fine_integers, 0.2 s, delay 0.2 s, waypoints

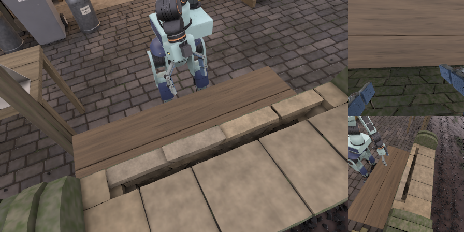R 421 -102 328, 31 8 -95, -27 96 -1, 138. Base. Camera 950 -309 919, -57 13 -81, 35 93 -10
42149,-10227,32816,-3794,27922,538,13800,0,0,0

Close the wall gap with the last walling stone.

done
